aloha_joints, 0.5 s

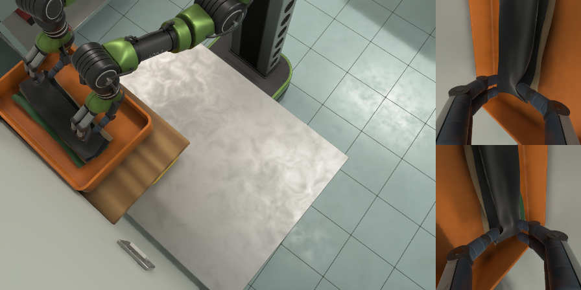R joints -13 40 76 -1 -112 20, 766 -97 1222, 68 -8 -73, 72 -9 69, 29, tips 0 -24 145, 12 22 147, -12 22 146. L joints -9 43 70 0 -109 2, 794 112 1223, 68 -8 -73, -72 8 -69, 29, tips 0 23 145, 12 -23 147, -12 -22 146. Torso joints 843. Base. Camera 808 564 2141, -21 -19 -96, -66 75 0
[-0.159, 0.755, 1.218, -0.006, -1.910, 0.042, 0.23, 0.000, 0.023, 0.145, 0.012, -0.023, 0.147, -0.012, -0.022, 0.146, -0.231, 0.694, 1.325, -0.022, -1.956, 0.341, 0.23, 0.000, -0.024, 0.145, 0.012, 0.022, 0.147, -0.012, 0.022, 0.146, 0.843, 0.000, 0.000, 0.000]

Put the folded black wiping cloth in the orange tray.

[-0.168, 0.698, 1.388, -0.016, -1.918, 0.075, 0.23, 0.000, 0.023, 0.145, 0.012, -0.022, 0.147, -0.012, -0.023, 0.147, -0.241, 0.646, 1.478, -0.059, -1.959, 0.306, 0.23, 0.000, -0.024, 0.145, 0.012, 0.022, 0.147, -0.012, 0.022, 0.146, 0.843, 0.000, 0.000, 0.000]
